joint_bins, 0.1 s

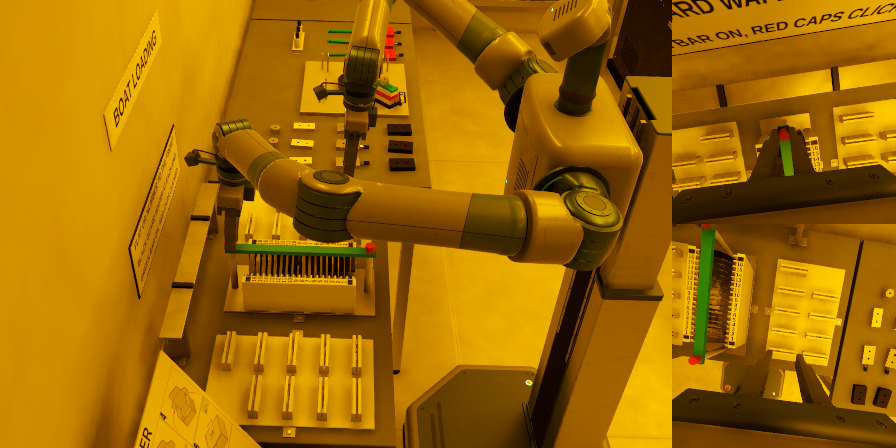R joints 120 45 -115 133 98 -73 84, 462 -202 196, 9 0 -100, 0 -100 0, 42. L joints 100 9 -106 73 99 -76 62, 709 -2 138, 9 0 -100, 0 -100 0, 19. Torso joints 683. Base. Camera 476 1219 1191, 1 -77 -63, -100 -2 2

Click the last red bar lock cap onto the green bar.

128 128 128 128 128 128 128 84 127 127 128 126 127 128 127 0 128 128 128 128
